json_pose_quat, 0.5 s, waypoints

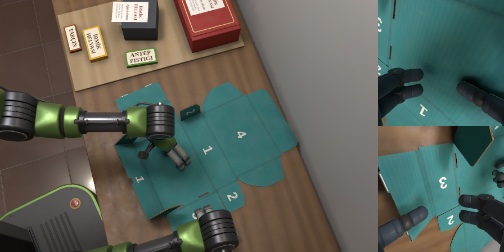R 541 -277 79, 6 47 -88, 11 88 47, 38, tips 0 -25 128, 12 31 131, -12 31 131. L 558 -60 14, 14 -46 -88, -24 84 -48, 42, tips 0 28 127, 12 -30 131, -12 -30 131. Base. Camera 433 -382 1208, 16 31 -94, 89 -47 0
{"right": {"position": [0.541, -0.277, 0.079], "rotation": [0.017, 0.062, 0.968, 0.242], "gripper": 0.038, "thumb": [0.000, -0.025, 0.128], "index": [0.012, 0.031, 0.131], "middle": [-0.012, 0.031, 0.131]}, "left": {"position": [0.558, -0.060, 0.014], "rotation": [0.038, -0.136, 0.959, -0.247], "gripper": 0.042, "thumb": [0.000, 0.028, 0.127], "index": [0.012, -0.030, 0.131], "middle": [-0.012, -0.030, 0.131]}, "base": [0.000, 0.000, 0.000]}

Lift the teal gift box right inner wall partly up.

{"right": {"position": [0.541, -0.340, 0.039], "rotation": [0.027, 0.063, 0.925, 0.373], "gripper": 0.045, "thumb": [0.000, -0.031, 0.130]}, "left": {"position": [0.557, -0.059, -0.002], "rotation": [0.036, -0.135, 0.956, -0.257], "gripper": 0.061, "thumb": [0.000, 0.053, 0.134], "index": [0.012, -0.031, 0.130], "middle": [-0.012, -0.031, 0.130]}}
